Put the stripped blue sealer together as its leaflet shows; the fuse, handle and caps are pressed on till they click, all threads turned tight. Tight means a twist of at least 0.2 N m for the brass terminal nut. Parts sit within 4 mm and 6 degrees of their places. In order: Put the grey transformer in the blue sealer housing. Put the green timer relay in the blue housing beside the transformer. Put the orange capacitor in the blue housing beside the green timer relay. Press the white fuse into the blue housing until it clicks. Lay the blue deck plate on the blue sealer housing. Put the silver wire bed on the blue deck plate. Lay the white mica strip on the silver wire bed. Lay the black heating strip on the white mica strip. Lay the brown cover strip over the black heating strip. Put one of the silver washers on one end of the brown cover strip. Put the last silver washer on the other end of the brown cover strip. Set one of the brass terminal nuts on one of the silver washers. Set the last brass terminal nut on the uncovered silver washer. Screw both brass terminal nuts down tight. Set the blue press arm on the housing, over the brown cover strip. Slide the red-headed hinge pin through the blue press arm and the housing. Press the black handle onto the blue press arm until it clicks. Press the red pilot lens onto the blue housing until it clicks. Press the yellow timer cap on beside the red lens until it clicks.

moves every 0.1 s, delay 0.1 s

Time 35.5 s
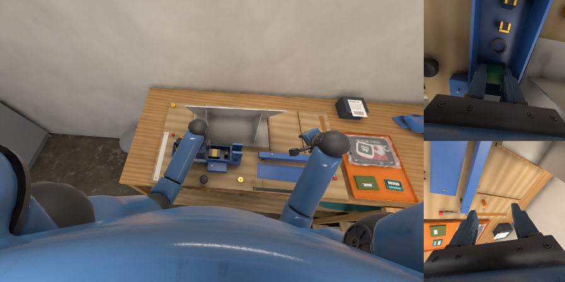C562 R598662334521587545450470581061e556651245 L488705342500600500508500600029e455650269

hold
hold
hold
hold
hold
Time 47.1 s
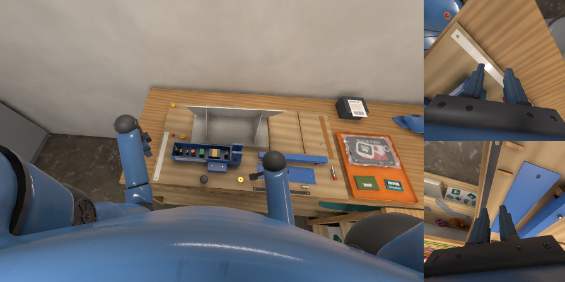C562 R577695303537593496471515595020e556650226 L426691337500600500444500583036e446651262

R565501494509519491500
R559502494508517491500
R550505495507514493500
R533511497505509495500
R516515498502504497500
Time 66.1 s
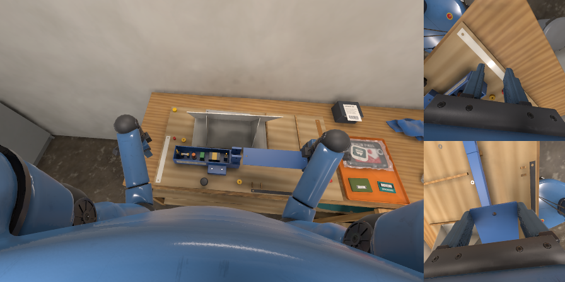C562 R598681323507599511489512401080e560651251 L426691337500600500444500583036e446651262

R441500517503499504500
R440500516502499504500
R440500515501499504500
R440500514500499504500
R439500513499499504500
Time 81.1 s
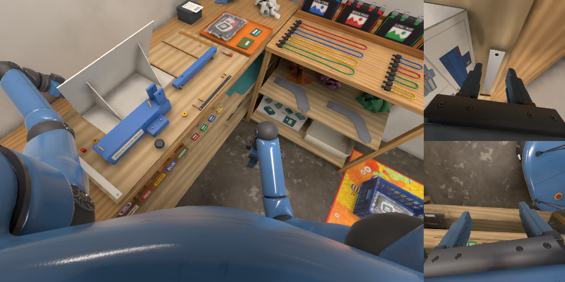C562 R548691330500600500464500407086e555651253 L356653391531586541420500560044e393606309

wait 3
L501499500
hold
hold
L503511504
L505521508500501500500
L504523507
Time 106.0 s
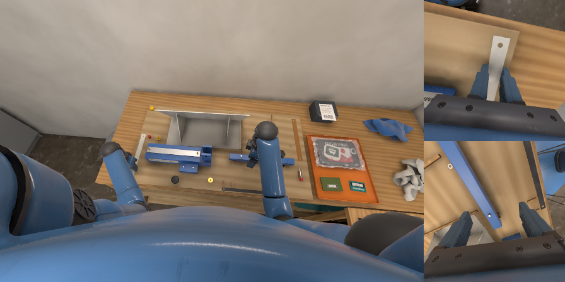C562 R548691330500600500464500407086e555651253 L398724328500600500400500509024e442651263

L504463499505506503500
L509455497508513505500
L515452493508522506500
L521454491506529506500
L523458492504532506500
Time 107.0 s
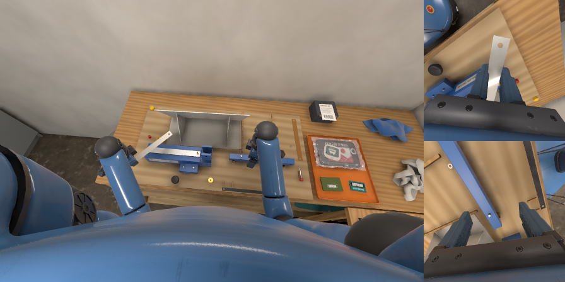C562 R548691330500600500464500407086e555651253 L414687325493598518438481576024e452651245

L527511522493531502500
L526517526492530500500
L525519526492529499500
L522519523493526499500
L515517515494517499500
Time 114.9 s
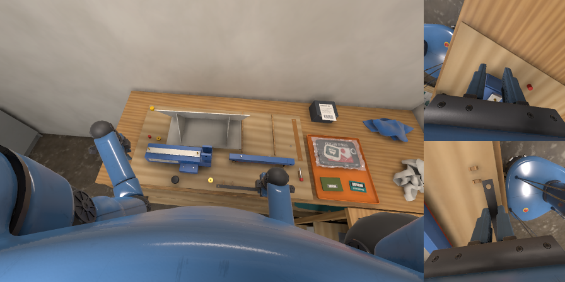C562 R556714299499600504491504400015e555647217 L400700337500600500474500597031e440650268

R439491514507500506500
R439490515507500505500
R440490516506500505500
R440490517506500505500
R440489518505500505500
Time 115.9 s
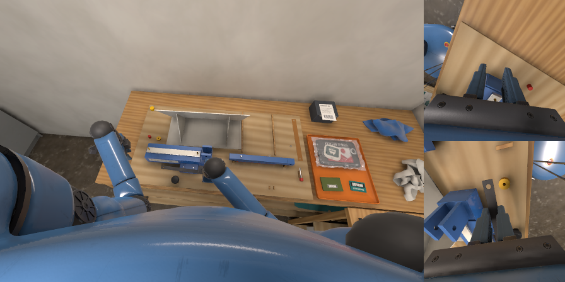C562 R491703317484596523488521403015e555651245 L400700337500600500474500597031e440650268

R448488525500500503500
R462489526495500498500
R479489526490500493500
R496491526486500488500
R507495524485500486500
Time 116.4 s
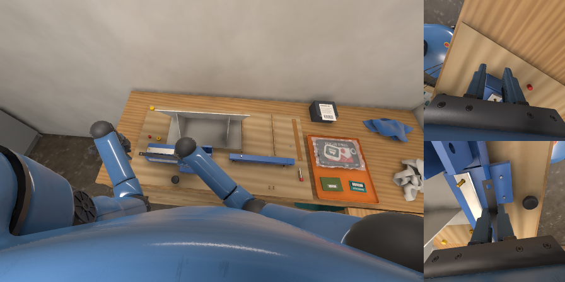C562 R468698332485598516489515402015e533646266 L400700337500600500474500597031e440650268

R508503516489500490500
R504510507495500496500
R502508501499500499500
hold
hold
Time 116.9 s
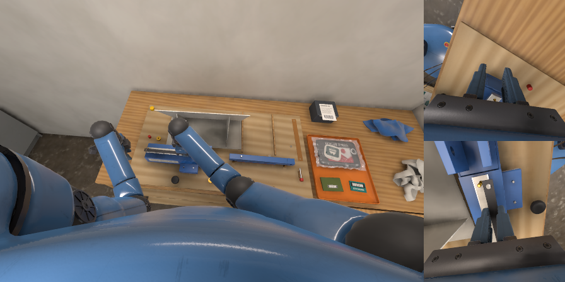C562 R470700339500600499490499400015e524638279 L400700336500600500474500597031e440650267

hold
R501500507
R502500512
R502500510
R501500505
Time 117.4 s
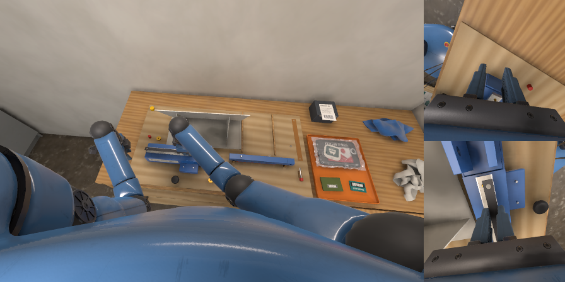C562 R471700341500600500491500400015e523637281 L400700337500600500474500597031e440650268

R501500502
R500502500
R500504499
R500504500500499500500
R500503500500500500500
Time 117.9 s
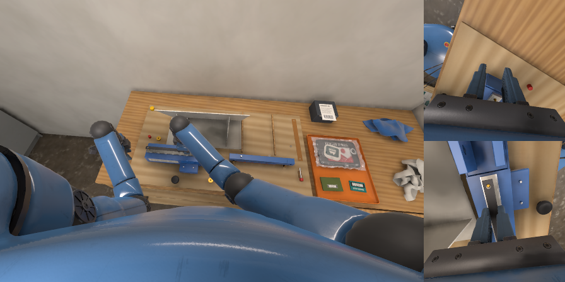C562 R471701343500600500491500400015e523636282 L400700337500600500474500597031e440650268

R500503500500501500500
R500506500
R500508500
R500510500
R500509500
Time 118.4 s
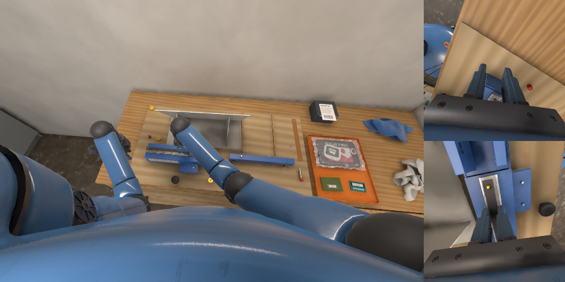C562 R471704343500600500490500400015e522636282 L400700337500600500474500597031e440650268

R501505499
hold
hold
R500502499500500500510
R500502500500500500507
hold
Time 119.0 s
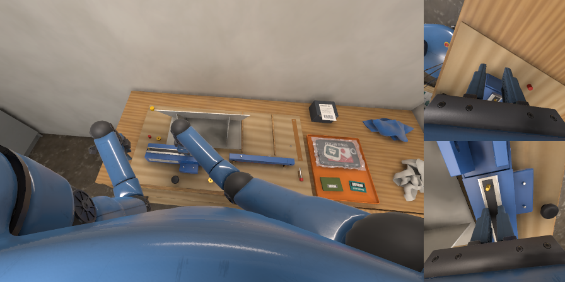C562 R471706343500600500490500400015e522636283 L400700337500600500474500597031e440650268

R501502499
hold
hold
hold
hold
hold
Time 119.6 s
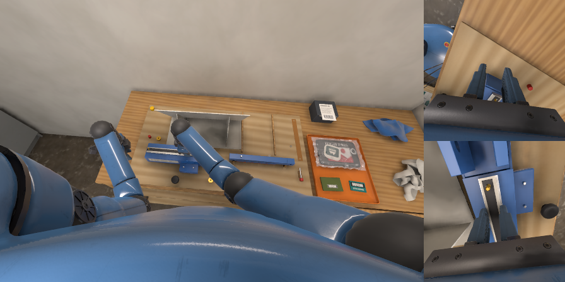C562 R471706343500600500490500400022e522636283 L400700337500600500474500597031e440650268

R501488499
R502473499
R507462499500502500500
R515461498500505500517
R531470496500509500500
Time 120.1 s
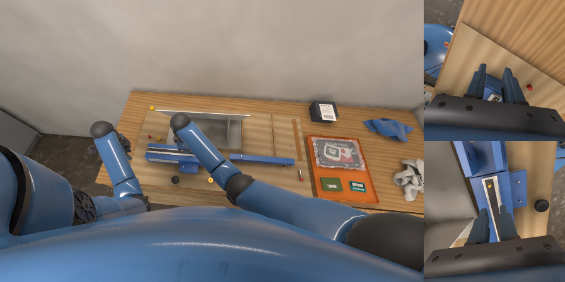C562 R473694342500600500488500401022e524637281 L400700337500600500474500597031e440650268

R546483494499513500500
R557493493499517500500
R562498492500519499500
R565500491500519499500
R565501491500519500500
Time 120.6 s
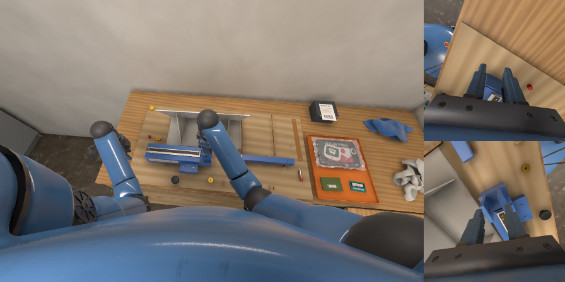C562 R501687339500600500460500408039e538645272 L400700336500600500474500597031e440650268

R564502492499520500500
R564502494499520499500
R564504497500519499500
R564506500500519499500
R564508503500519499500
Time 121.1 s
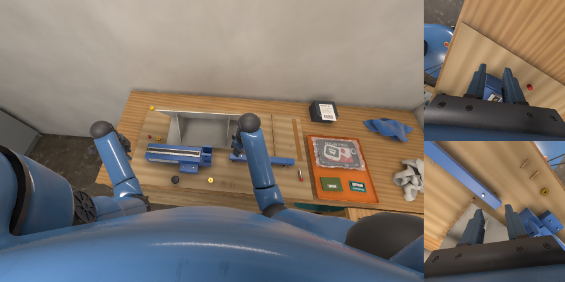C562 R536688336499600500430500429039e551650261 L400700337500600500474500597031e440650268

R563509506500519499500
R562511508500518499500
R562513511500518499500
R562515514500518499500
R562517516500518499500
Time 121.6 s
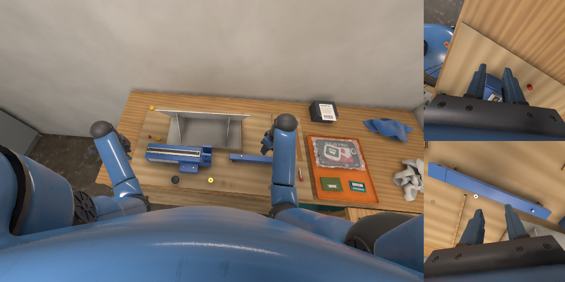C562 R570694340499600500410499457039e558650262 L400700337500600500474500597031e440650268

R562517517500518499500
R562517517500518499500
R562517517500518499500
R560516516501517499500
R556516515501516499500
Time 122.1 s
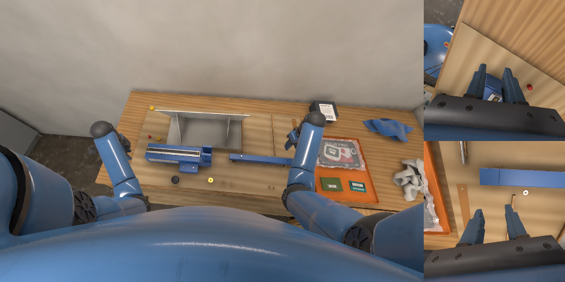C562 R603703349499600499401499490039e569645275 L400700337500600500474500597031e440650268

R549517513500514499500
R531518509500509499500
R514518504501504499500
R505511501
R501503500
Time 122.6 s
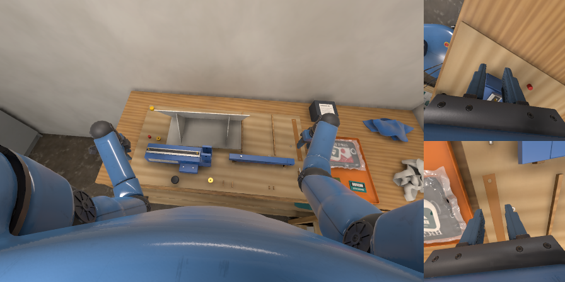C562 R621713353500600500400500507039e581637286 L400700336500600500474500597031e440650267

R500500500500500500500
hold
hold
hold
hold
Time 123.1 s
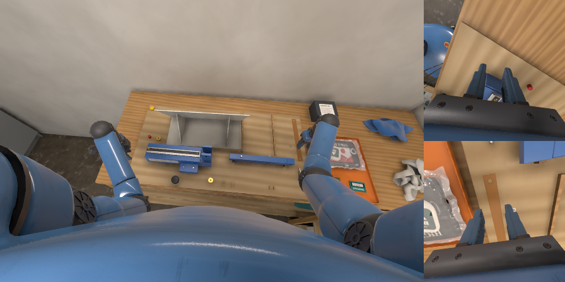C562 R621713354500600500400500507039e581636287 L400700337500600500474500597031e440650268

R500508500
R499516500
R500520500
R500520500
R500517500
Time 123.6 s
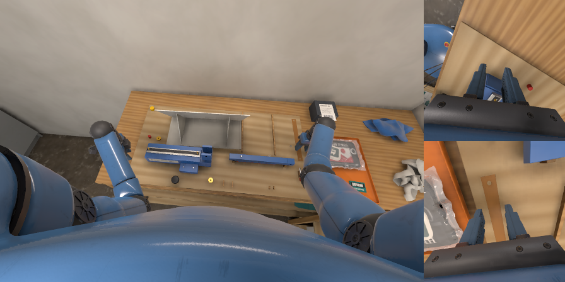C562 R621720354500600500400500507039e583635289 L400700337500600500474500597031e440650268

R500513500
R500507499
hold
R500502500500500500461
hold
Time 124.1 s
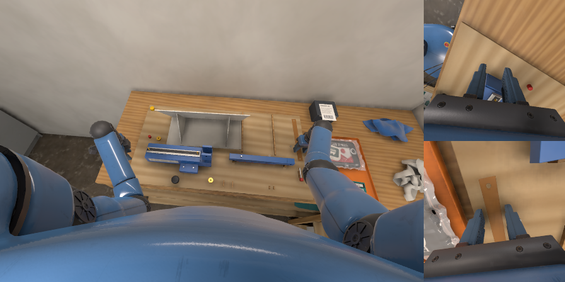C562 R622724354500600500400500507039e584632292 L400700337500600500474500597031e440650268

hold
hold
hold
hold
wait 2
R500488499
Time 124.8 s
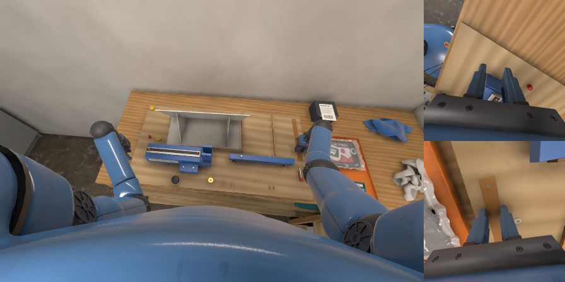C562 R622724354500600500400500507024e585632292 L400700337500600500474500597031e440650268

R500473500502500499500
R501462502506500496500
R501456501509500495500
R501450501511500494500
R500444503513500492500
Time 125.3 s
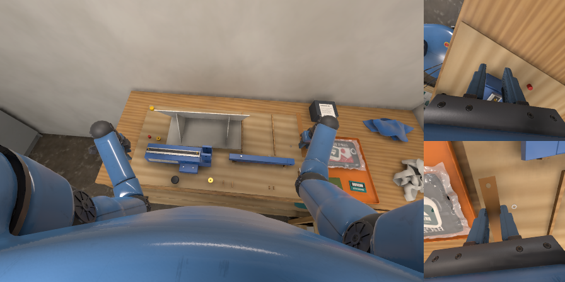C562 R622710354505600508400504508024e578640281 L400700336500600500474500597031e440650267

R498442502513499492500
R492445500512497493500
R486451497511495494500
R478459494509493495500
R470466490507491496500
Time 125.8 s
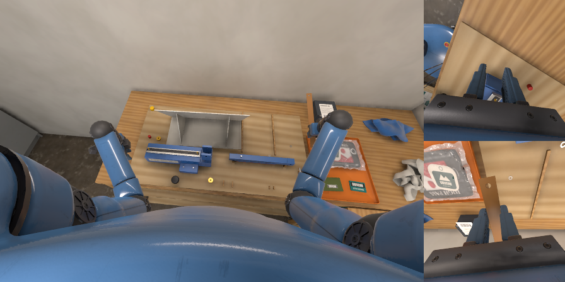C562 R618680354517594531401516506024e570647269 L400700337500600500474500597031e440650268

R463474487505489496500
R456482484503487497500
R449490481501485498500
R444496479500483498500
R440499478500482498500
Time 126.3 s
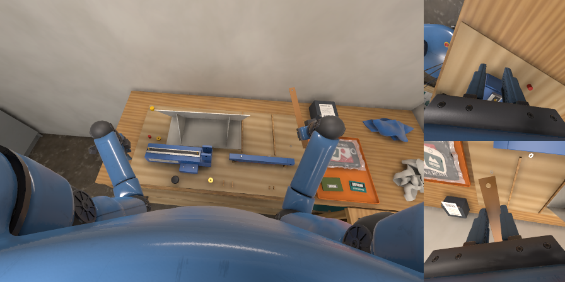C562 R597668347515589542404523486024e561651256 L400700337500600500474500597031e440650268

R438500477500482499500
R438500478500481499500
R438500480500481499500
R438500483499481499500
R437501486499481499500
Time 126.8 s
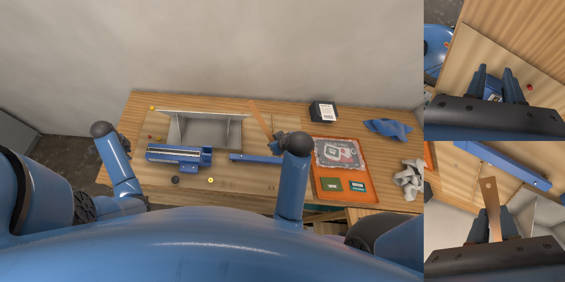C562 R563667335504589546415527454024e555651237 L400700337500600500474500597031e440650268

R435501489499480499500
R435500492500480499500
R435500495500480500500
R434500497499479500500
R433500499499479500500
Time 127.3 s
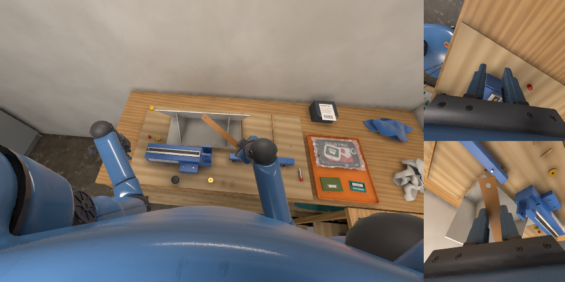C562 R528667330490589544438529427024e558651237 L400700337500600500474500597031e440650268

R435502500500480500500
R439506500499481499500
R446512499497483497500
R454519499495485496500
R462527498492487494500
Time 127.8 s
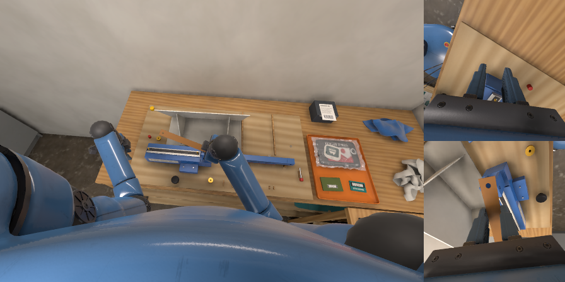C562 R495670329479591535469528409024e551651250 L400700337500600500474500597031e440650268

R470535497490490492500
R479541497488493491500
R488546497486495489500
R495544496486497489500
R499535496489499491500
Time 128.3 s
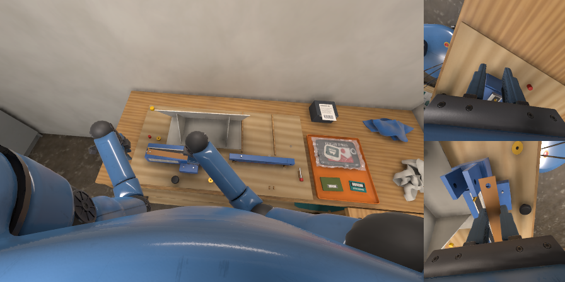C562 R481691328490599512489511401024e539648262 L400700337500600500474500597031e440650268

R501523498492500493500
R501510499
hold
hold
hold
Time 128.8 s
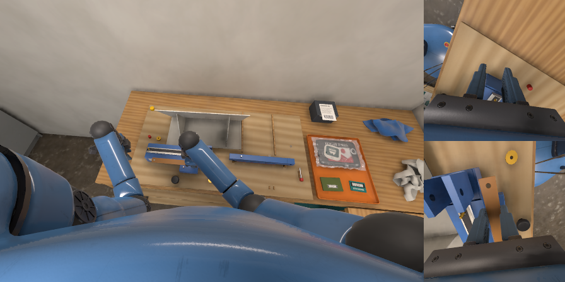C562 R481702327500600500490500400024e534646267 L400700336500600500474500597031e440650268

R501498500 L500498500
R500492500e500493500 L500492500e500492500
R500484500e500483500 L500484500e500483500
R500479500e500478500 L500480500e500478500
R500481499e500480500 L500481499e500480500
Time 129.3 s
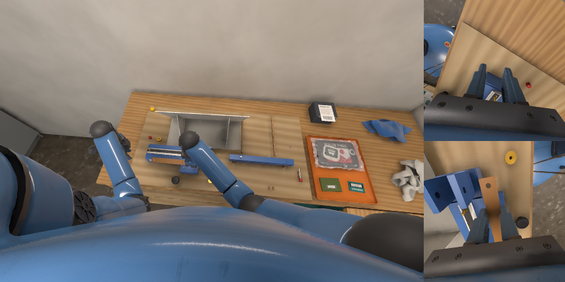C562 R481702327500600500490500400024e534646267 L400699336500600500474500597031e440650267

R500486499e500485500 L500485499e500486500
hold
hold
hold
hold
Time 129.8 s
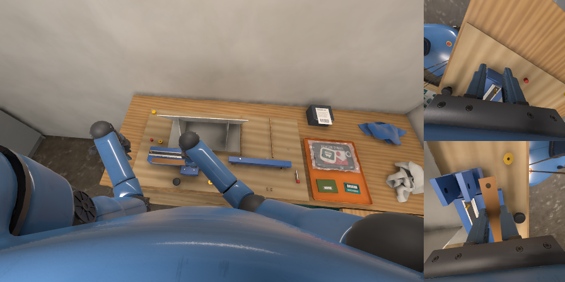C562 R481702327500600500490500400024e534646267 L400700337500600500474500597031e440650268

hold
R495491505 L501499500
R490484511
R485482517
R482486520
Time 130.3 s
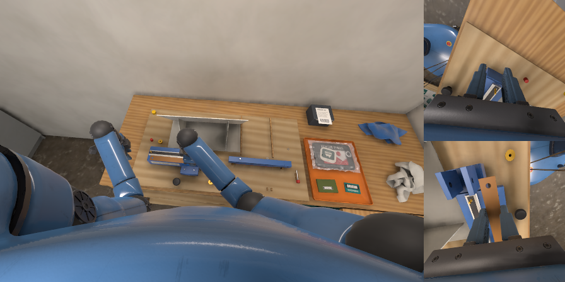C562 R478698329500600500490500400024e532644270 L400699337500600500474500597031e440650268

R482495519
R486506515
R492520508
R498529502
R500528500
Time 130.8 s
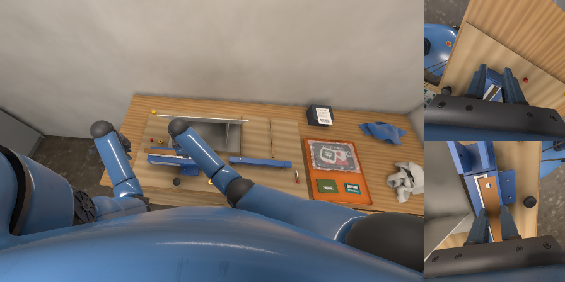C562 R471699337501600500490500400024e524638278 L400700337500600500474500597031e440650267

R500520500
R500510500
hold
hold
hold
